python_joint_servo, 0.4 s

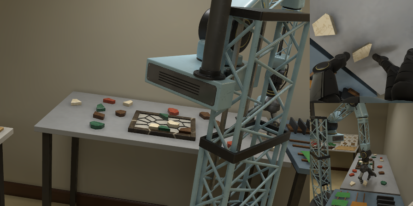R joints 86 58 4 114 -12 8 -73, 144 -547 51, 4 0 -100, 100 2 4, 66, tips 0 -45 176, 30 125 157, 0 43 178, -30 125 157. Torso joints 733. Base. Camera -647 968 681, 68 -66 -33, -67 -74 11
arm.servo_j([1.503, 1.017, 0.076, 1.992, -0.204, 0.133, -1.279])
arm.gripper.move(0.066)
arm.move_thumb(0.000, -0.045, 0.176)
arm.move_index(0.030, 0.125, 0.157)
arm.move_middle(0.000, 0.043, 0.178)
arm.move_ring(-0.030, 0.125, 0.157)
torso.move(0.733)
base.move(0.000, 0.000, 0.000)

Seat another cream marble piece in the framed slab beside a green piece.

arm.servo_j([1.505, 1.021, 0.073, 1.986, -0.208, 0.130, -1.280])
arm.move_thumb(0.000, -0.046, 0.176)
arm.move_index(0.030, 0.124, 0.157)
arm.move_middle(0.000, 0.044, 0.178)
